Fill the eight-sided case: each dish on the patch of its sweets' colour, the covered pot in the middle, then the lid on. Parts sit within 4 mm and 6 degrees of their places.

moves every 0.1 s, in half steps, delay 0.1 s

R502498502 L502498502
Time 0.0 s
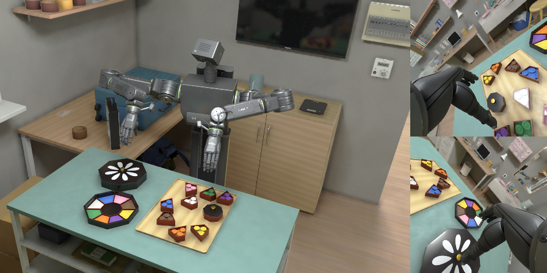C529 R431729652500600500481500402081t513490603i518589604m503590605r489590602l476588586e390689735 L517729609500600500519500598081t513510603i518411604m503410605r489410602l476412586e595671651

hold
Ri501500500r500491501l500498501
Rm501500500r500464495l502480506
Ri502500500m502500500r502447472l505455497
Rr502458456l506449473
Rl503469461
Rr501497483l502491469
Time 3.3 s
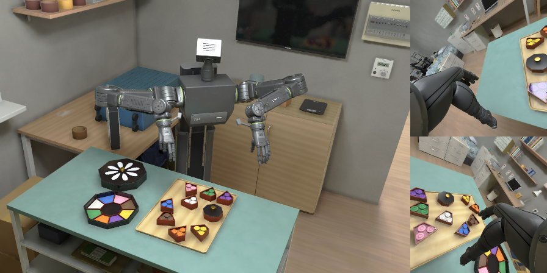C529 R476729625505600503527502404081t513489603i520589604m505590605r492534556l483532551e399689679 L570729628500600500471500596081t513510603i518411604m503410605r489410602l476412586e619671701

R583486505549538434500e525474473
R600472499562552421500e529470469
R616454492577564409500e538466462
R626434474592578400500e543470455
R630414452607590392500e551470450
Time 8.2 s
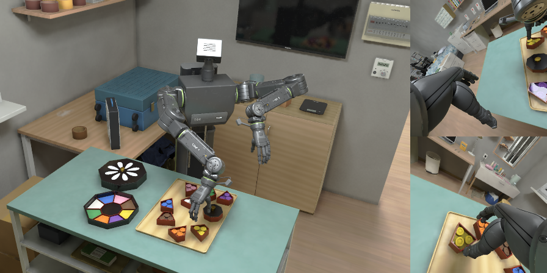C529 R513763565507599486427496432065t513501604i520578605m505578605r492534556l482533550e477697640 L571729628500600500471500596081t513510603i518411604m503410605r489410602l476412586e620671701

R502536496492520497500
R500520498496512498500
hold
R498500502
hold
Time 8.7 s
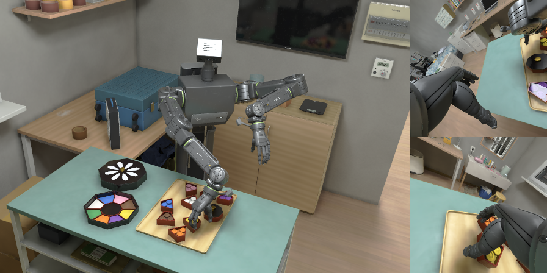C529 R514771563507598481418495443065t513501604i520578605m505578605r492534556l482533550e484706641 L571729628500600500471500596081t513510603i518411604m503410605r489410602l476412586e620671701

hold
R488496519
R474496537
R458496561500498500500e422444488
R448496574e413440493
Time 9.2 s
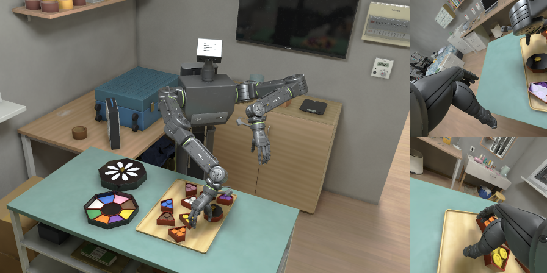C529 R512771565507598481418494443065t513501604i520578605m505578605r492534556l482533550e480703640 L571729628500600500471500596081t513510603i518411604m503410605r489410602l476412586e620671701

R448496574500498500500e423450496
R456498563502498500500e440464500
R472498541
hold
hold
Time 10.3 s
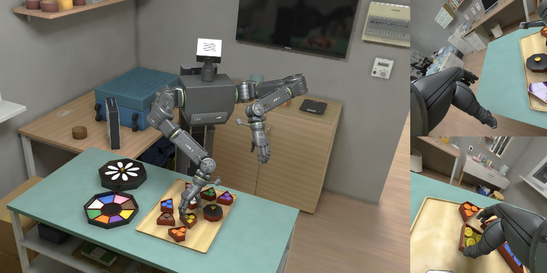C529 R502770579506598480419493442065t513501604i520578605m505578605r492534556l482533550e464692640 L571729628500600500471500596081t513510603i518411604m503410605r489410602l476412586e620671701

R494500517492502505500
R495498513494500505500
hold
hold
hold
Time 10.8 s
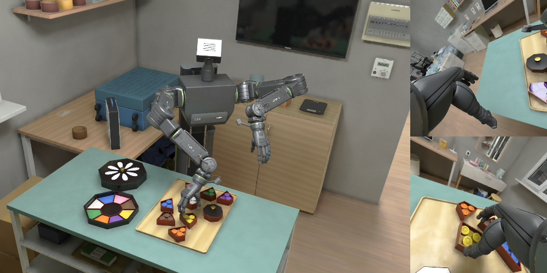C529 R501770581503597476419489442065t513501604i520578605m505578605r492534556l482533550e464691640 L571729628500600500471500596081t513510603i518411604m503410605r489410602l476412586e620671701

R500500500506502501500
R500500500514502502500
R500500498523502506500
R500498496527502507500
R500498496527502507500
R500500498523502506500
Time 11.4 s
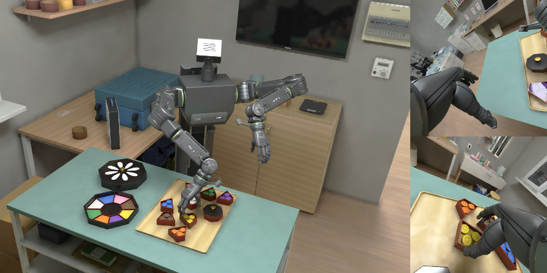C529 R501771581500599489418494443065t513501604i520578605m505578605r492534556l482533550e467694640 L571729628500600500471500596081t513510603i518411604m503410605r489410602l476412586e620671701

R500500500514502502500
hold
R498498502502500500500
hold
hold
R498510502
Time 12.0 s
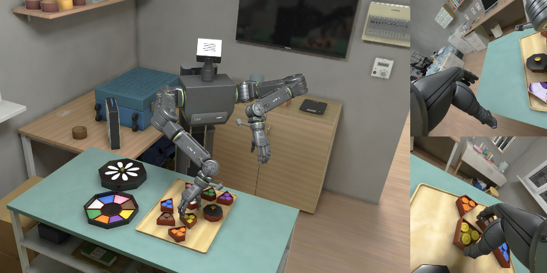C529 R501771581498600498418497443065t513501604i520578605m505578605r492534556l482533550e468695639 L571729628500600500471500596081t513510603i518411604m503410605r489410602l476412586e620671701

R496522500502500498500
R496532500
R498534500502500498500
R498528502
R500522502t500504500i500498500m500497500e514514501
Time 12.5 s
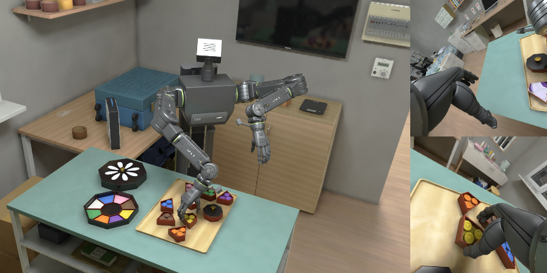C529 R501776580499600499418499443065t513501604i520578605m505578605r492534556l482533550e469699639 L571729628500600500471500596081t513510603i518411604m503410605r489410602l476412586e620671701

R500512502t500509500i500492500m500492500
R500506502t500506500i500489500m500489500
Rt500505500i500496500m500495500
Rt500501500m500500499
Rt500509500i500499500m500498500r500500499
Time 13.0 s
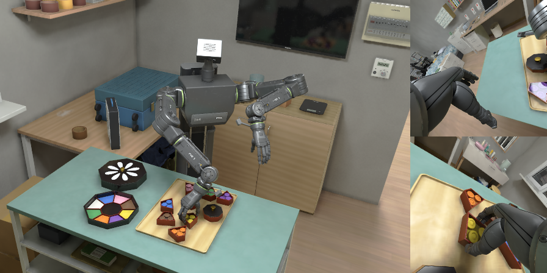C529 R501779580499600499418499443053t513506604i520571605m505572605r492534556l482533550e470699639 L571729628500600500471500596081t513510603i518411604m503410605r489410602l476412586e620671701

R498496502t500516499i500494500m500494499r500500497l500500498
R498486502t501520498i499491500m500491499
R498470502t501518498l500500498
R498446502t501518497i499490499m500489498r500500498l501500498
R496428502500498500500r500500498e492454503
R484424504500486500500r500500498l500500498e471440507
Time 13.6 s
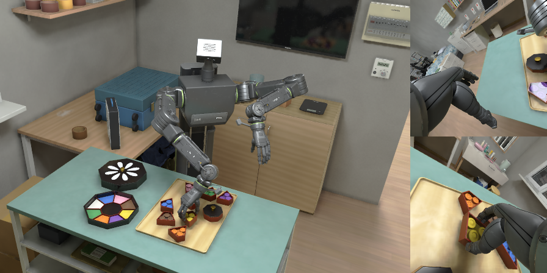C529 R501773580499600499418499443049t513509604i520571606m505571605r492534552l482533547e468695639 L571729628500600500471500596081t513510603i518411604m503410605r489410602l476412586e620671701

R470434505500474500500
R456458507500462500500m500491498r500500498l500500498
R450478507502456500500
R449492510502454500500t501519498r500500498l500501498
R451496509502454500500
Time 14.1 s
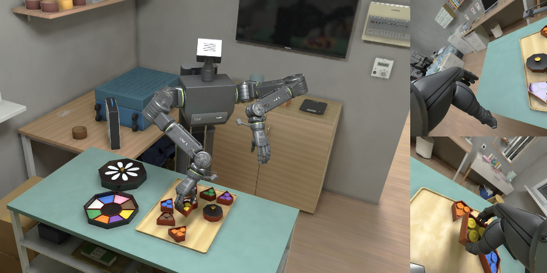C529 R494763581499600499433499426049t513508604i520570605m506570605r492533550l482533544e454685642 L571729628500600500471500596081t513510603i518411604m503410605r489410602l476412586e620671701

R451498509500454500500e410506520
R449498510500454500500r500501499l500501499e408518522
R449498510500454500500e404528526
R449498510500454500500e409532530
R451498509500454500500e415532533
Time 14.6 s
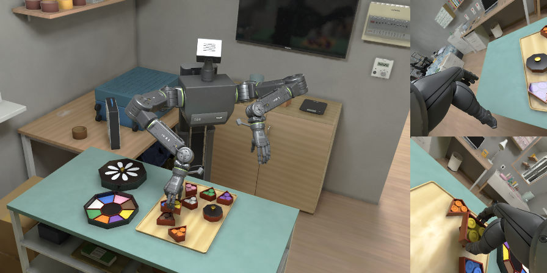C529 R484763582500600499459499409049t513508604i520570605m506570605r492534548l482535543e438687646 L571729628500600500471500596081t513510603i518411604m503410605r489410602l476412586e620671701

R449498508500454500500t502520497r499501499e418530539
R450498507500452498500e424534540
R450498507500452498500e430534542
R449498508500454500500
R449498510500454500500
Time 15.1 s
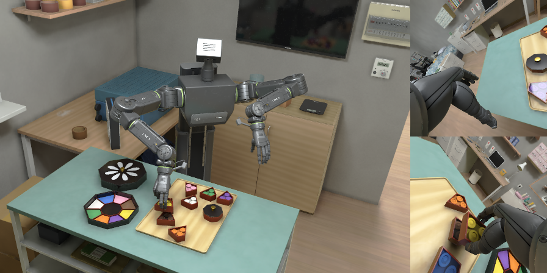C529 R474763584500600499493499400049t513509604i520570605m506570605r491535547l482535542e420693654 L571729628500600500471500596081t513510603i518411604m503410605r489410602l476412586e620671701

R451498509500454500500
R451498509500454500500
R451498509500454500500
R450498507500452500500
R450498507500452500500
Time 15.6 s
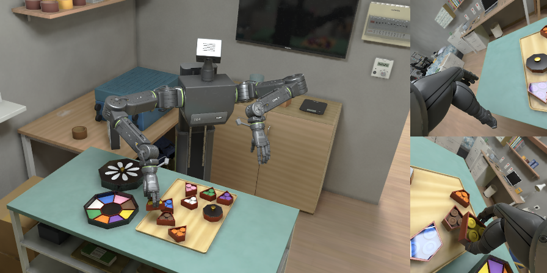C529 R461763585500600500531500405049t513509604i520570605m506571605r491535547l482535542e408697665 L571729628500600500471500596081t513510603i518411604m503410605r489410602l476412586e620671701

R450496507500452500500
R451496509500454500500
R451498509500454500500
R451498509498452500500
R451498509498452502500
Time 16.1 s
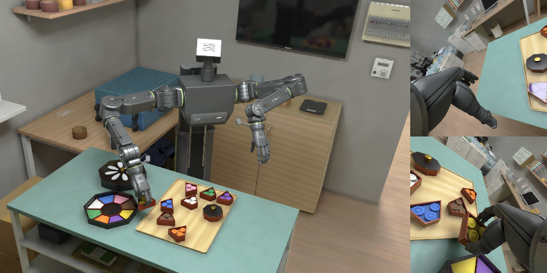C529 R451763587501600501561500421049t513509604i520570605m506571605r491535547l482535542e404700669 L570729628500600500471500596081t513510603i518411604m503410605r489410602l476412586e620671701

R451496509498452502500
R451498509500452500500
R453500509500454500500
R454502507500454500500
R460504506500460500500
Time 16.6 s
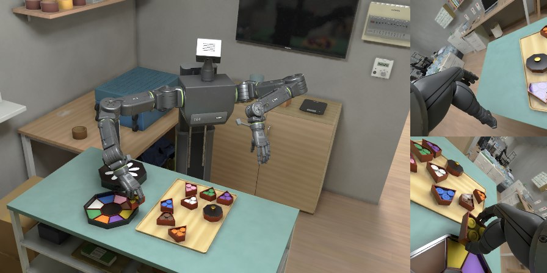C529 R440763588501600500585500447049t514509604i520570605m506571605r491535547l482535542e404703669 L570729628500600500471500596081t513510603i518411604m503410605r489410602l476412586e620671701

R467510508500466500500
R477516507500474500500t500519498m499491499r500501500
R483522506500482502500
R492516503
R496508502
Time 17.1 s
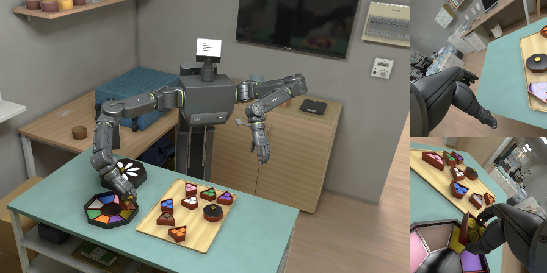C529 R433767589501600501594500466049t513509605i520570605m505571605r491536547l482535542e407705665 L570729628500600500471500596081t513510603i518411604m503410605r489410602l476412586e620671701

hold
hold
R502498504498500500500
hold
hold
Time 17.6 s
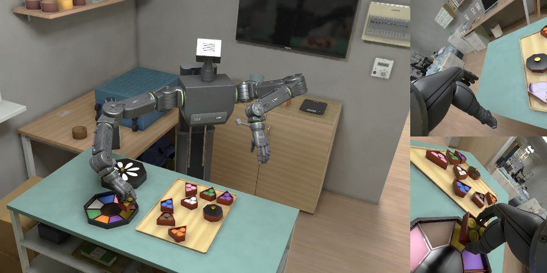C529 R433768589500600500594500467049t513509605i520570605m505571605r491536547l482535542e407705666 L570729628500600500471500596081t513510603i518411604m503410605r489410602l476412586e620671701

R500504502
R502514502
R502522502
R502528504
R500528504
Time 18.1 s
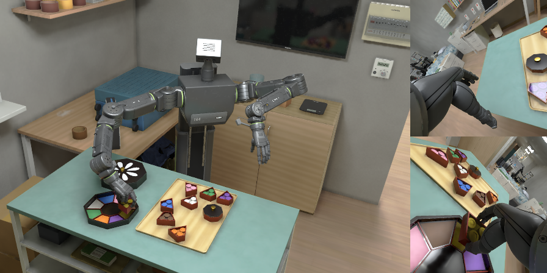C529 R433771589500600500594500467049t513509605i520570605m505571605r491536547l482535542e408706665 L571729628500600500471500596081t513510603i518411604m503410605r489410602l476412586e620671701

R502528504
R502526502
R502522502
R500516502
R500510504
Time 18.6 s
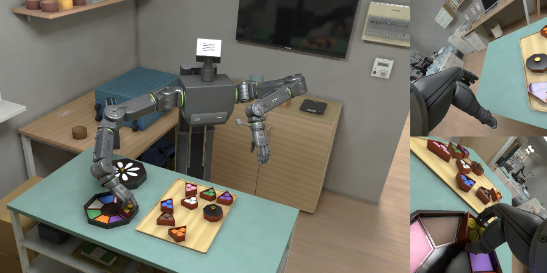C529 R433777589500600500594500467049t513509605i520570605m505571605r491536547l482535542e409708664 L570729628500600500471500596081t513510603i518411604m503410605r489410602l476412586e620671701

R502506504
hold
hold
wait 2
Rt500510499i500495500m500495499
R500498502t499500500i500499500m500499500
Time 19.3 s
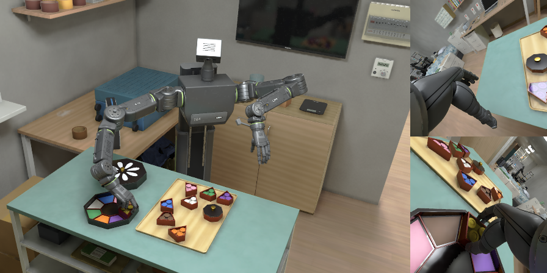C529 R433778589500600500594500467052t512507605i520571605m505571605r491536547l482535542e409709664 L571729628500600500471500596081t513510603i518411604m503410605r489410602l476412586e620671701

Rt500499500i500501500m500501500
Rt500499500i500502500m500502500
Rt500499500i500503500m500503500
R502494502t500498500i500503500m500503500
R502476504t500495500i500505500m500505500r500500501l500499503
R504456504500502500500t500497500i500502500m500502500r500498505
R516438500498512500500t500496500i500503500m500503500r500499504l501498505e484470518
R530434497496524500500l500499502e480466520
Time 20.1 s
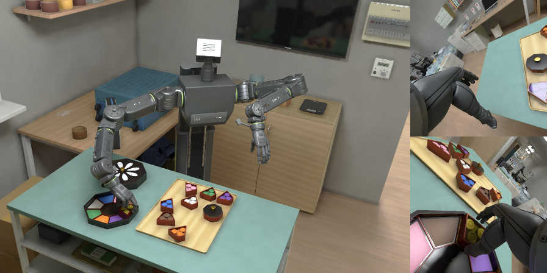C529 R433774589500600500594500466061t512503605i520576605m505576605r491535550l482534545e407707665 L570729628500600500471500596081t513510603i518411604m503410605r489410602l476412586e620671701

R546448495494536501500r500500502l500500501
R552468494494544503500l500500501
R556484494492546503500r500500502
R557492492492548503500r500500502
R560496494492548503500l500500501
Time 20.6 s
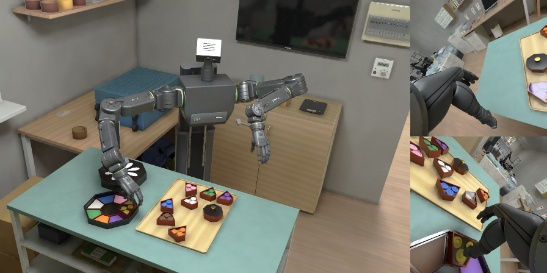C529 R443766587497600496581500442065t512500605i520578605m505578605r491535553l482533548e404702669 L571729628500600500471500596081t513510603i518411604m503410605r489410602l476412586e620671701

R560496494492548503500l500500501
R560496494492546503500r500500501l501500501
R559496492492546503500l501500501
R559498492494548503500r500499501e531478467
R559498492494548505500l500500501e538480460
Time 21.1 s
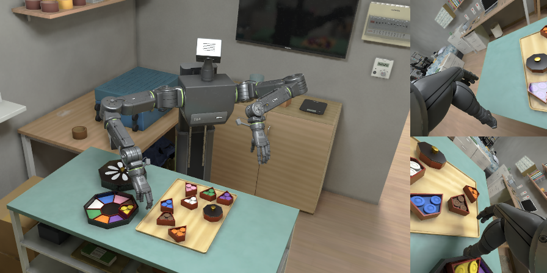C529 R455766585493599493556498417065t512500605i520578605m505578605r491534555l482533549e407699666 L571729628500600500471500596081t513510603i518411604m503410605r489410602l476412586e619671701

R559498492494548505500e542486457
R559496492492548505500
R559498492492548505500
R557500492495548507500
R557504490497546506500
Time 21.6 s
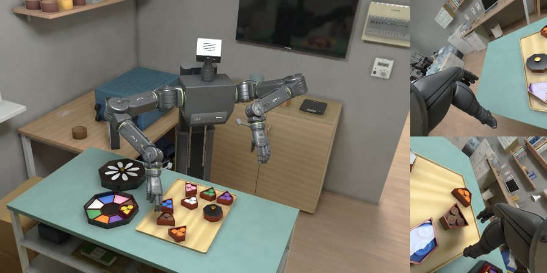C529 R467766582486599492524496403065t512500605i520578605m505578605r491534556l482533550e417697656 L571729628500600500471500596081t513510603i518411604m503410605r489410602l476412586e619670701

R553512492497544506500
R544522493496536504500
R530528497498526504500
R516522500
R506510501
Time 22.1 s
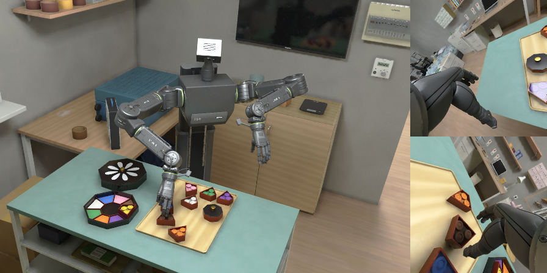C529 R477770581481598496497495400065t512500605i520578605m505578605r491534556l482533550e429699648 L571729628500600500471500596081t513510603i518411604m503410605r489410602l476412586e620670701

hold
hold
hold
R500510502e510500495
R500524502
R500534502
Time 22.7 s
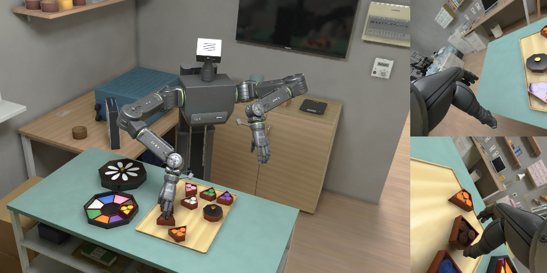C529 R477771581481598496496495400065t512500605i520578605m505578605r491534556l482533550e430699648 L571729628500600500471500596081t513510603i518411604m503410605r489410602l476412586e620670701

R500534502
R500528502
R500522502t500502500i500497500m500497500
R500514502t500508500i500492500m500492500
R500508502t500509500i500494500
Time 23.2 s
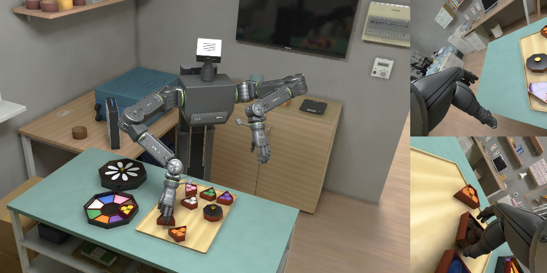C529 R477778580480598496497495400063t512501605i520576605m505576605r491534556l482533550e431702647 L571729628500600500471500596081t513510603i518411604m503410605r489410602l476412586e620670701

Rt500505500i500498500m500498500r500500499
Rt500499500i500498500m501500500r500501500
Ri500495500
R500496502
R500484502t500504500i500499500m500498500
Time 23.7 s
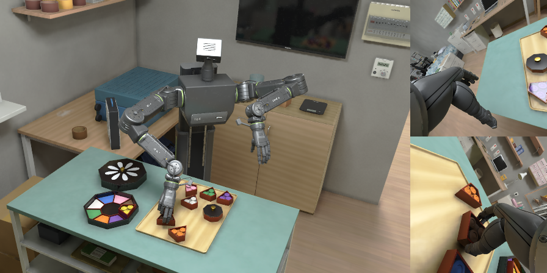C529 R477779580480598496496495400054t512505605i520570605m506572605r492534555l482533550e431703647 L571729628500600500471500596081t513510603i518411604m503410605r489410602l476412586e620670701

R500468504t501513499i500498500m499495499r500500498l500500498
R500446504t501520498i499494499m499492498
R498428504500498500500i499492499m500492498r500500498l501500498e489464507
R491424507500488500500t501519498i499489499m500490499r500500498l501501498
R479434512500474500500m500490499r500500498
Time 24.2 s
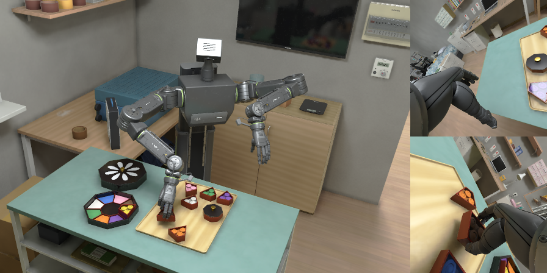C529 R477770581481598496497495400050t513508604i519570605m505570605r492534553l482533548e428697649 L571729628500600500471500596081t513510603i518411604m503410605r489410602l476412586e620671701

R470456517500462500500r500500498l500500498
R466476520500456500500r500500498l500500498
R464490520500454500500
R464498522500454500500r500500498l500500498
R464498522500452500500
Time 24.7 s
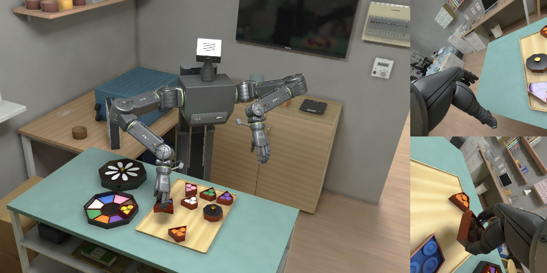C529 R470763584482598490526495403049t513508605i519570605m505570605r492534550l482534545e415696658 L570729628500600500471500596081t513510603i518411604m503410605r489410602l476412586e620671701

R466498522500452500500r500501498l500501498
R466498520500454500500
R464498520500454500500
R464498520498454500500t500520497r500501499
R464498520500454500500
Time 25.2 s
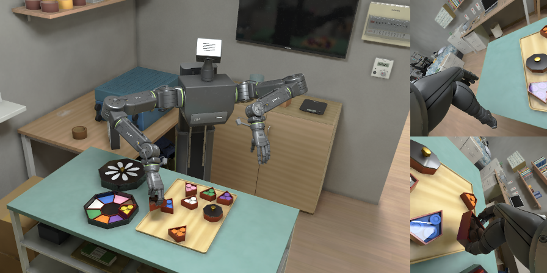C529 R463763588487598485557495418049t513508605i519570605m505570605r492535548l482535543e406698667 L571729628500600500471500596081t513510603i518411604m503410605r489410602l476412586e620671701

R464498520500454500500
R464496520500452500500
R466496520498452500500
R466498520500452500500
R464498522500452500500
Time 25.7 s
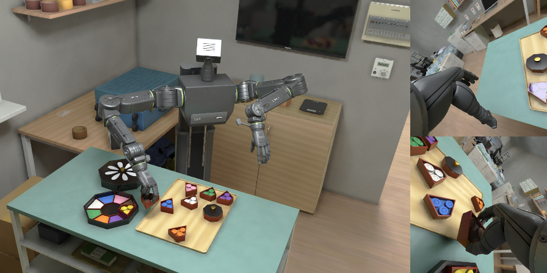C529 R455763591493598481582495442049t512508604i520570605m505570605r492536548l482535543e401700673 L570729628500600500471500596081t513510603i518411604m503410605r489410602l476412586e620671701

R466498522500452500500
R466498522500452500500
R466498520500452500500
R466498520500452500500
R464498520500452500500
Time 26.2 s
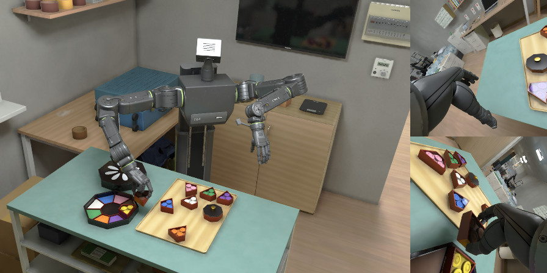C529 R447763595500598480596495474049t512508604i520570605m505570605r492536548l482535543e400702675 L570729628500600500471500596081t513510603i518411604m503410605r489410602l476412586e620671701

R466496520500452500500
R466496520500454500500
R466498520500454500500
R466498518500454500500
R466500518500454500500
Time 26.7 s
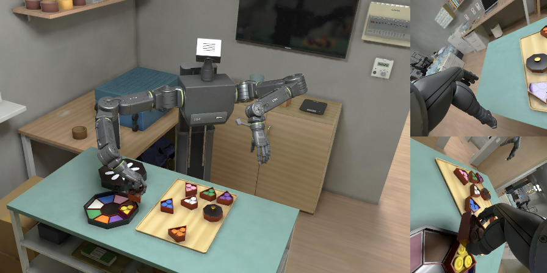C529 R440763599507598481599494509049t512508604i520570605m505570605r492536548l482535543e402703673 L570729628500600500471500596081t513510603i518411604m503410605r489410602l476412586e620671701

R466502518500454502500
R470506517500460502500
R473510515500466502500
R483518512500476500500e516500478
R489522509500482500500e516500478
